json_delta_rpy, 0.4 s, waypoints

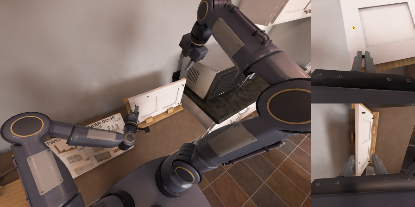R 398 -394 1338, 36 -5 -93, -93 -13 -35, 42. L 455 -130 1082, 83 -55 -15, 0 26 -97, 7. Base. Head -29 49. Camera 41 -39 1596, 58 -32 -75, -48 -88 0

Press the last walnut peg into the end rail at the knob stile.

{"right": {"position": {"x": -0.1, "y": 0.1, "z": 0.0}}, "left": {"position": {"x": 14.4, "y": 0.3, "z": -0.9}, "grip": 0.00}, "base": {"forward": 0.1, "left": 0.0, "turn_left": 0.0}, "head": {"pan": 0.0, "tilt": -0.1}}
